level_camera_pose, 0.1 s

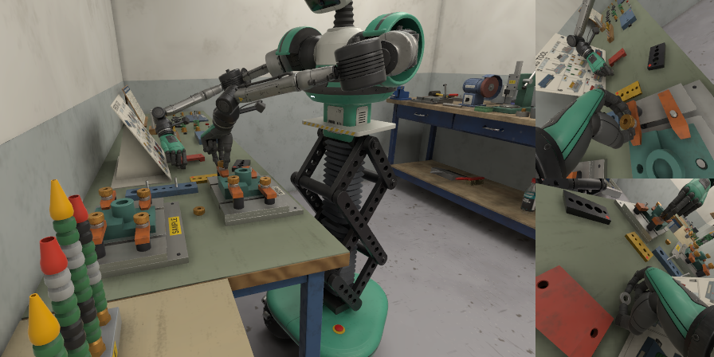R -346 385 1209, 0 100 0, 64 0 -77, 11, tips 16 29 106, 18 64 107, 6 45 62, -10 43 56, -22 42 51. L -141 283 952, 0 100 0, 53 0 -85, 22, tips 16 -27 124, 23 -64 125, 6 -64 125, -10 -42 56, -22 -42 51. Base. Camera 381, 0 33 94, 100 1 0
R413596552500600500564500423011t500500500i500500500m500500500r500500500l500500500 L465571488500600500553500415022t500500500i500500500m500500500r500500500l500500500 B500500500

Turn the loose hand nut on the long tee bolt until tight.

R413597552500600500564500423000t499504498i501493497m500499501 L465571488500600500514500401008t499489497i499505499m500505498r500499500l501500500
